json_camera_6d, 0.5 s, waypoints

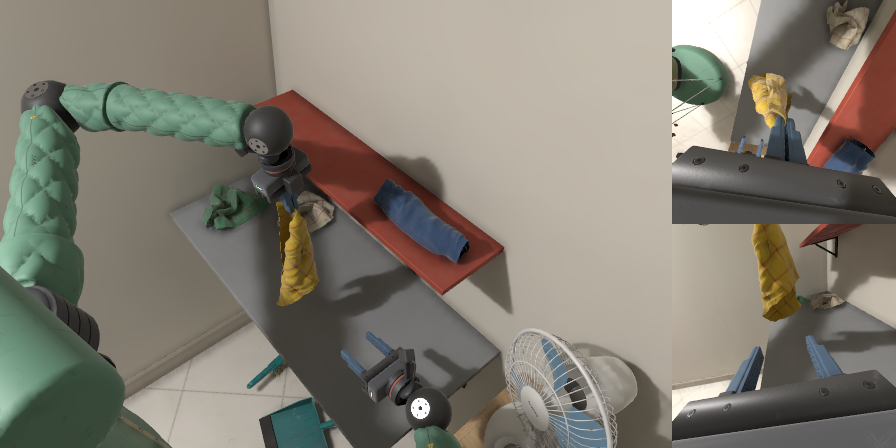R 49 268 1129, -62 -44 65, 78 -45 43, 60. L -93 -39 1082, 12 61 79, 69 -62 37, 2. Base. Camera 1164, 0 -69 -72
{"right": {"position": [0.049, 0.268, 1.129], "rotation": [-0.104, -0.776, -0.622, 0.781, -0.451, 0.432], "gripper": 0.060}, "left": {"position": [-0.093, -0.039, 1.082], "rotation": [-0.710, -0.499, 0.496, 0.693, -0.620, 0.368], "gripper": 0.002}, "base": [0.000, 0.000, 0.000]}

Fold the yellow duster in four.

{"right": {"position": [0.040, 0.262, 1.134], "rotation": [-0.088, -0.769, -0.633, 0.781, -0.448, 0.436], "gripper": 0.057}, "left": {"position": [-0.091, -0.038, 1.087], "rotation": [-0.922, -0.241, 0.303, 0.375, -0.748, 0.547], "gripper": 0.000}, "base": [0.000, 0.000, 0.000]}
